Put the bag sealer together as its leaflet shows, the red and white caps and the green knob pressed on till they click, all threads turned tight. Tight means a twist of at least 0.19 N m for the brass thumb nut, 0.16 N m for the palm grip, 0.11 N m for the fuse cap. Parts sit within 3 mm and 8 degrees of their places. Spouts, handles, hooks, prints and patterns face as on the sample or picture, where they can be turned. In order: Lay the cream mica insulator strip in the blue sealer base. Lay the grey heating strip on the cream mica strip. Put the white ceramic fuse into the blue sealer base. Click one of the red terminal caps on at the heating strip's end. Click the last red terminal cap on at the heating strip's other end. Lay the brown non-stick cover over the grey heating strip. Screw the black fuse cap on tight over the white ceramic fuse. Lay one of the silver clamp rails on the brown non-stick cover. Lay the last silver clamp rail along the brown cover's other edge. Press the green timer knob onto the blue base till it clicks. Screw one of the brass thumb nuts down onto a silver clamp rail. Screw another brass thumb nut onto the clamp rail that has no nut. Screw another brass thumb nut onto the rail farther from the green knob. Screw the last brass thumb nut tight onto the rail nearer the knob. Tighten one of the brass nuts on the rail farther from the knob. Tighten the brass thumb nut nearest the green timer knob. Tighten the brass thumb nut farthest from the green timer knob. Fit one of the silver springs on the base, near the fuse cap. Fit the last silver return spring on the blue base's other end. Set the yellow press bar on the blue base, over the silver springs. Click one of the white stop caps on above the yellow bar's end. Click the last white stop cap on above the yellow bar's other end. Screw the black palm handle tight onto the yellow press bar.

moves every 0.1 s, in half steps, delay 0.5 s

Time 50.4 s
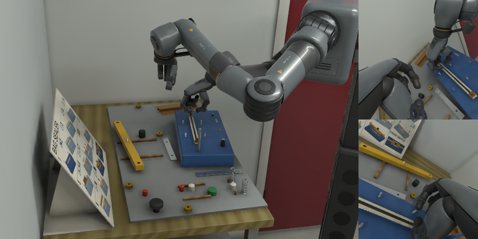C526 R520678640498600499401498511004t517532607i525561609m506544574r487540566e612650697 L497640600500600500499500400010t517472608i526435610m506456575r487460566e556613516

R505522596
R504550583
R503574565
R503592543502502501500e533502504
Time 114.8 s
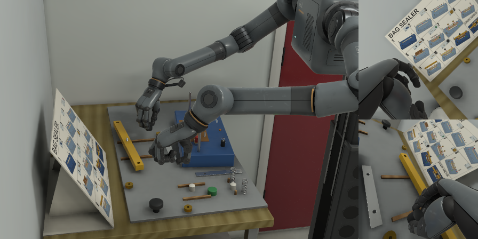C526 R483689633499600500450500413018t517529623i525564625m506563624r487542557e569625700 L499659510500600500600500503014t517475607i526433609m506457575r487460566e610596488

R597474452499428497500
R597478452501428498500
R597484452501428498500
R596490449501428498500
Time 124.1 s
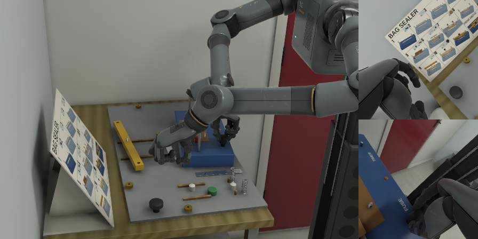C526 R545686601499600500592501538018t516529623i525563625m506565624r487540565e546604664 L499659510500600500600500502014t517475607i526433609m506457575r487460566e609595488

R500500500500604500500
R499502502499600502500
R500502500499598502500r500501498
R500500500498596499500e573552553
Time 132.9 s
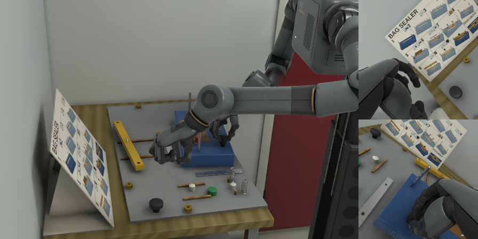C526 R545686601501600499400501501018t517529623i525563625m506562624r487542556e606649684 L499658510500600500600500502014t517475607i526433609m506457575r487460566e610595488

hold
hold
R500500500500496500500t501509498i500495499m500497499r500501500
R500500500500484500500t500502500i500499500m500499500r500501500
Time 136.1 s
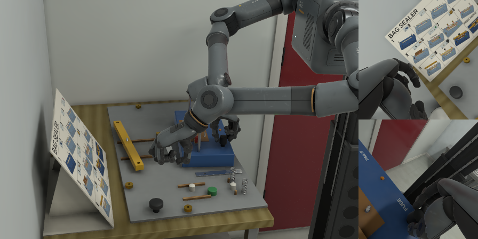C526 R545687601499600499588501548028t517525624i525569625m506569624r487540567e546602663 L499659510500600500600500502014t517475607i526433609m506457575r487460566e610595488

Rt500504500i500495500m500496500
R503500499t500505500i499494500m500495500
R503500499500502500500t500505500 L500500500
R502500501500506500500t500502500m500499500
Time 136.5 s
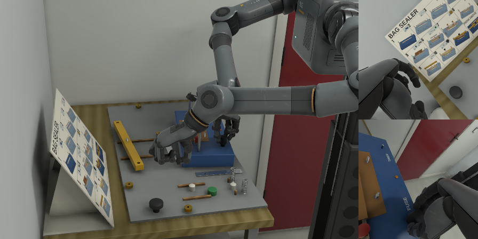C526 R545686601499600500574501567028t517525624i525569625m506569624r487540567e546600659 L499659510500600500600500502014t517475607i526433609m506457575r487460566e610595488

R500500500500520500500t500507498i500496499m500498499r500501498
R500500500500558500500t501512497i500494498m500495498r500500497
R502500501500592500500t501513497i499493498e501508562
R502500501498604499500t502514496i499491497m500493498r500500497
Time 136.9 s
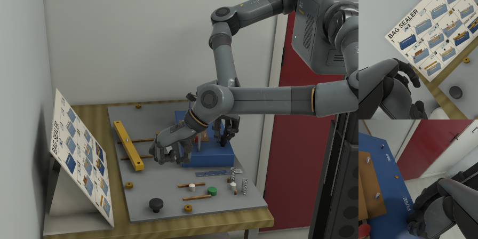C526 R545686601499600500574501567021t517528624i525565625m506565625r487540567e546600659 L499659510500600500600500502014t517475607i526433609m506457575r487460566e610595488

R502500501498608499500t502515496r500500497
R502500501500608500500t502513496r500500497e514506594
R502500501500608500500t502512496i499493498m500495498r500500497
R502500501500608500500t502511497m500496498r500500497
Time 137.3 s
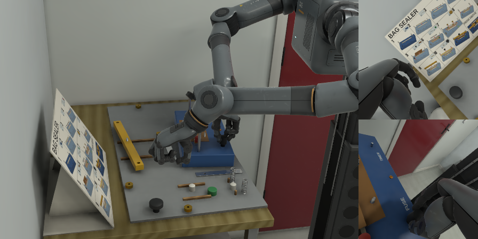C526 R545686601499600500587501549018t516530623i525564625m506564624r487540565e546602663 L499659510500600500600500502014t517475607i526433609m506457575r487460566e609596488

R500500500500606500500e528492588
R499500502499596502500t502512497r500501498
R499500502499588502500t502513497m500495499r500501498
R500500500498586499500i499492498e553538557
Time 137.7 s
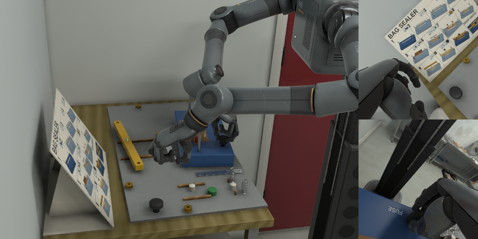C526 R545686601499600500596501471017t516530623i525563625m506563624r487540562e548604681 L498659510500600500600500502014t517475607i526433609m506457575r487460566e609595488

R501500498497586501500r500501499
R503500499499588502500t502511497i499493498m500496498
R501500498501598503500t502510497i500494498r500501499
R501502498501606503500t502507498i500495499m500497499r500501499
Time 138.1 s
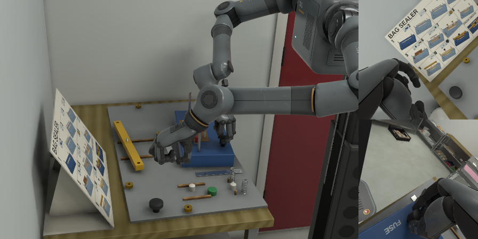C526 R545686602500600501539501408017t517530623i525564625m506564624r487541558e555603702 L499659510500600500600500502014t517475607i526433609m506457575r487460566e610595488

R501500498501610503500m500498499
R500500500502610501500t502508498m500497499
R498500499502610501500t502509498i500494498e584576413
R498500499504608502500
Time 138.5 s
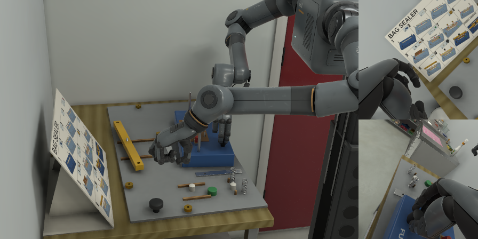C526 R545686601501600500483500401017t516530623i525563625m506564625r487542557e569616710 L498659510500600500600500502014t517475607i526433609m506457575r487460566e610595488

R500500500504610502500
R500500500504610502500e545534377
R500500500502610501500
R500500500502596501500t501511497
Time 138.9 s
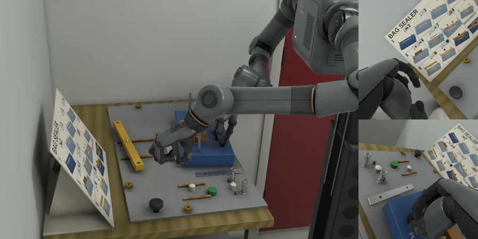C526 R545686601501600499417500445018t517530623i525564625m506564624r486543556e593639702 L499659510500600500600500502014t517475607i526433609m506457575r487460566e609595488

R500500500503556499500
R500500500503522499500t501510497
Rt502507498m500498499
hold
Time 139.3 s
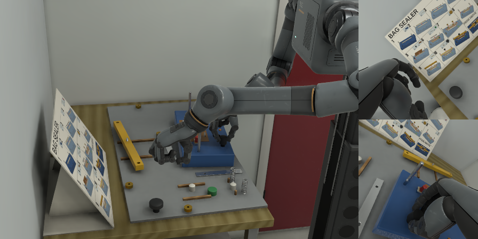C526 R545686601500600498403501524018t517529624i525563625m506563624r486543556e606650678 L499659510500600500600500502014t517475607i526433609m506457575r487460566e609595488

Rt502508498
R502498501t502510497m500497499
Rt502511497
R502500501500498500500t501507499i500496499m500498500
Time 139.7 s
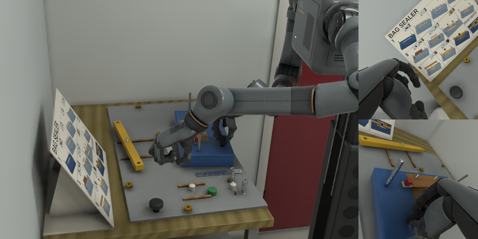C526 R545687601500600499425500566017t516530623i525563625m506564624r486543556e610650661 L499659510500600500600500502014t517475607i526433609m506457575r487460566e609595488

R501498503500496500500t500501500i500499500m500499500
R501498503499482502500t500499500i500501500m500501500e490502526
R500500500499444502500t500498500i500501500m500502500
R500500500498410499500t499498500i500502500m500503500
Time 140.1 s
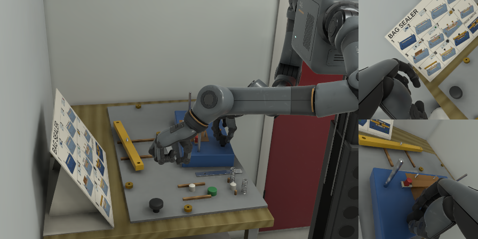C526 R545686601500600500425500566018t517529623i525563625m506563624r486543556e610650661 L499659510500600500600500502014t517475607i526433609m506457575r487460566e609595488

R501500503499396497500t500497500i500502500m500503500e464482618
R501500503500392500500t500497500i500503500
R500500500498390499500t500498500r500500501e445454616
R500500500498390499500i500502500r500499502
